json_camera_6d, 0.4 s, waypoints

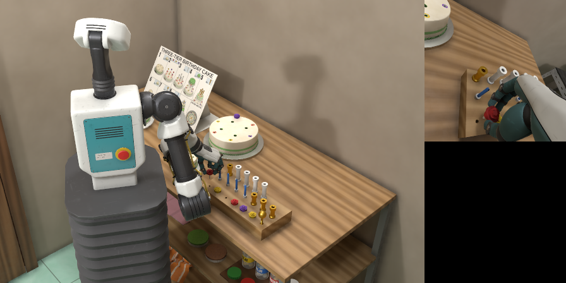R -10 114 2155, 0 82 57, 98 -11 17, 21, tips 15 28 124, 23 64 125, 6 64 125, -10 42 56, -22 42 51. Base. Camera 1443, 0 -82 -57
{"arm": {"position": [-0.010, 0.114, 2.155], "rotation": [-0.203, -0.558, 0.804, 0.979, -0.112, 0.170], "gripper": 0.021, "thumb": [0.015, 0.028, 0.124], "index": [0.023, 0.064, 0.125], "middle": [0.006, 0.064, 0.125], "ring": [-0.010, 0.042, 0.056], "little": [-0.022, 0.042, 0.051]}, "base": [0.000, 0.000, 0.000]}

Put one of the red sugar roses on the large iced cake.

{"arm": {"position": [-0.012, 0.112, 2.157], "rotation": [-0.203, -0.555, 0.807, 0.979, -0.113, 0.169], "gripper": 0.006, "thumb": [0.016, 0.036, 0.122], "index": [0.023, 0.060, 0.124], "middle": [0.006, 0.061, 0.124], "ring": [-0.010, 0.042, 0.056], "little": [-0.022, 0.042, 0.051]}, "base": [0.053, 0.031, -0.004]}
